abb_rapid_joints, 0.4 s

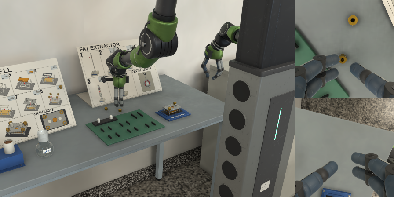R joints 21 -19 106 28 -58 132, 389 -289 142, 0 0 -100, -95 -32 0, 20, tips 0 -19 146, 12 18 146, -12 18 146. L joints -4 7 63 33 -41 126, 532 150 45, 0 0 -100, 79 -61 0, 15, tips 0 16 145, 12 -16 146, -12 -16 146. Torso joints 803. Base. Camera -678 854 681, 75 -53 -40, -57 -82 2
T_ROB_R: MoveAbsJ [20.5,-18.6,106.2,28.4,-58.0,131.9], vmax, fine, tool0;
T_ROB_R: g_MoveTo 19.7;
T_ROB_R: Set_thumb [0.0,-19.0,145.5];
T_ROB_R: Set_index [11.5,17.9,146.4];
T_ROB_R: Set_middle [-11.5,17.8,146.3];
T_ROB_L: MoveAbsJ [-4.0,7.3,63.3,33.2,-40.6,126.3], vmax, fine, tool0;
T_ROB_L: g_MoveTo 15.1;
T_ROB_L: Set_thumb [0.0,16.3,145.2];
T_ROB_L: Set_index [11.5,-16.1,146.4];
T_ROB_L: Set_middle [-11.5,-15.9,146.3];
Set_torso [803.4];
Set_base [0.0,0.0,0.0];

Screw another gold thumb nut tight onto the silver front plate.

T_ROB_R: g_MoveTo 20.5;
T_ROB_R: Set_thumb [0.0,-19.1,145.5];
T_ROB_R: Set_index [11.5,18.6,146.9];
T_ROB_R: Set_middle [-11.5,17.9,146.3];
T_ROB_L: MoveAbsJ [-4.2,9.6,55.4,37.3,-35.8,121.1], vmax, fine, tool0;
T_ROB_L: g_MoveTo 11.8;
T_ROB_L: Set_thumb [0.0,13.5,146.0];
T_ROB_L: Set_index [11.5,-13.3,147.0];
T_ROB_L: Set_middle [-11.5,-13.3,147.0];
